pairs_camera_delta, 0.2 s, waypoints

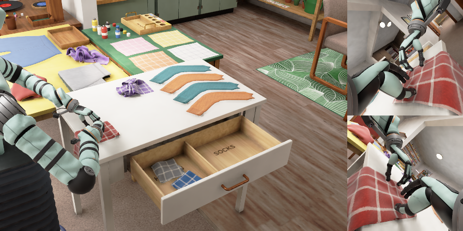R -323 82 1652, 3 48 88, 9 -88 47, 24, tips 14 21 104, 18 58 106, 4 58 105. L -362 50 1699, 43 83 35, -84 23 49, 25, tips 15 -20 105, 18 -57 105, 3 -58 105. Base. Camera 1853, 2 -84 -55

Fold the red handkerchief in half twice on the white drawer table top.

R: position x=+14 y=-4 z=+9 rotation rx=+0.8 ry=+0.2 rz=+0.0 grip=+5 thumb thumb_x=-3 thumb_y=-4 thumb_z=+1 index index_x=+0 index_y=+0 index_z=+0 middle middle_x=+0 middle_y=-1 middle_z=+0 | L: position x=+13 y=-2 z=+10 rotation rx=-0.1 ry=+0.2 rz=-0.7 grip=+5 thumb thumb_x=-4 thumb_y=+5 thumb_z=+1 index index_x=+0 index_y=+0 index_z=+0 middle middle_x=+0 middle_y=+1 middle_z=+0 | base forward=+0 left=+0 turn_left=+0.0
